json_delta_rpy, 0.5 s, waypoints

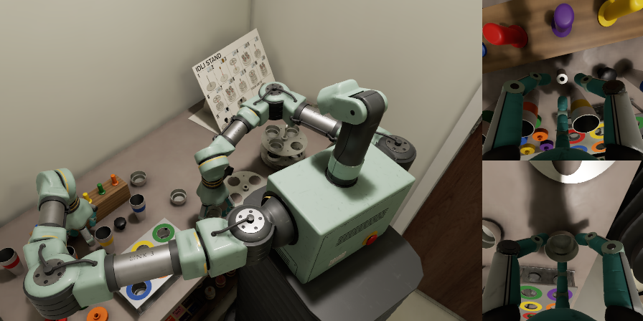R 306 161 58, 0 -1 -100, -100 7 0, 48, tips 0 -33 146, 27 15 147, -29 16 146. L 429 517 70, 9 -5 -99, 58 -81 10, 43, tips 0 30 147, 25 -15 146, -25 -15 146. Base. Camera -270 469 969, 57 -40 -72, -53 -84 4

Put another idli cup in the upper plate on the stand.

{"right": {"position": {"x": 23.4, "y": -183.7, "z": 64.1}, "rotation": {"roll": 0.2, "pitch": 0.0, "yaw": -0.5}, "grip": 0.24, "thumb": {"thumb_x": 0.0, "thumb_y": 6.7, "thumb_z": -1.8}, "index": {"index_x": -9.2, "index_y": -5.1, "index_z": -3.2}, "middle": {"middle_x": 10.0, "middle_y": -4.0, "middle_z": -3.0}}, "left": {"position": {"x": 0.2, "y": -0.6, "z": 0.3}, "index": {"index_x": -0.1, "index_y": 0.4, "index_z": 0.1}, "middle": {"middle_x": -0.9, "middle_y": 0.4, "middle_z": 0.2}}}
